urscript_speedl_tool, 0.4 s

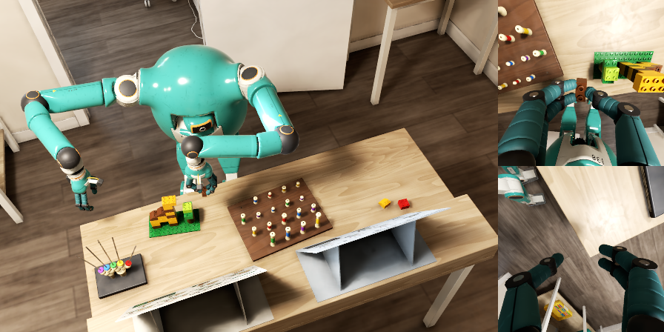R -660 1448 989, -1 100 -1, -14 -1 -99, 52, tips 0 -35 145, 12 34 146, -12 34 146. L -245 1408 983, 2 100 0, -100 2 -7, 9, tips 0 13 144, 12 -13 146, -12 -13 146. Base. Camera 2362, -5 79 61, 100 6 0

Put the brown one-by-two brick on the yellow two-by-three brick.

speedl(in_tool([0.000, 0.000, 0.000, 0.00, 0.00, 0.00]), a=5) # right
rq_move(149) # right
set_thumb([0.000, 0.000, 0.000]) # right
set_index([0.000, 0.000, 0.000]) # right
set_middle([0.000, 0.000, 0.000]) # right
speedl(in_tool([0.011, 0.223, -0.038, 0.00, 0.02, -0.12]), a=5) # left
rq_move(255) # left
set_thumb([0.000, 0.000, 0.000]) # left
set_index([0.000, 0.000, 0.000]) # left
set_middle([0.000, 0.000, 0.000]) # left
set_base([0.000, 0.000, 0.000])
